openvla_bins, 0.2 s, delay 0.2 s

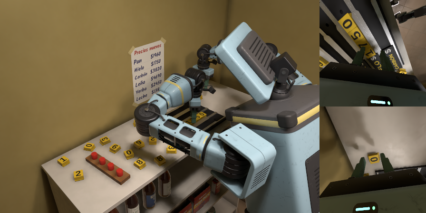R 238 -110 1532, 0 85 52, 74 35 -57, 44. L 157 51 1268, 3 85 53, -1 53 -85, 44. Base. Camera 766, -1 -85 -52

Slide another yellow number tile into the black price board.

128 128 128 128 128 128 101 110 143 103 128 187 164 101 128 128 128
